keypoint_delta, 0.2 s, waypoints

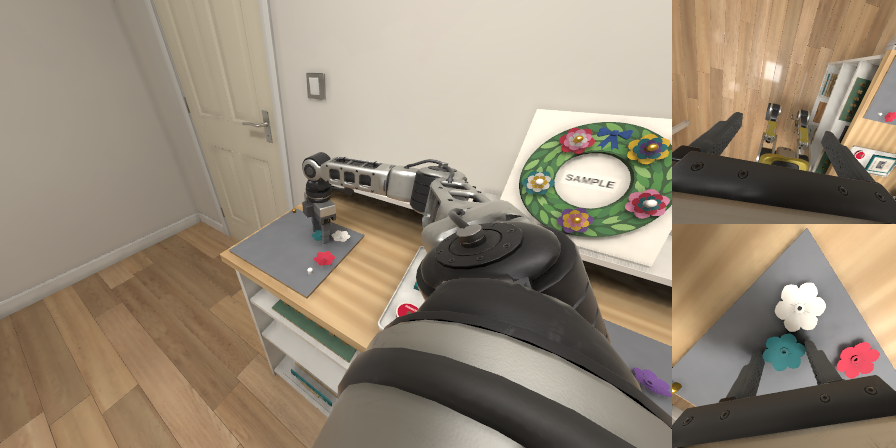R -46 422 553, 0 100 0, 48 0 -88, 57. L -349 52 20, 0 100 0, 56 0 83, 110. Base. Head -56 35. Camera 447, 0 57 82, 100 0 0

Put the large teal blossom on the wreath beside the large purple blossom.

R500496500502501496498501504 B500500500 E500500
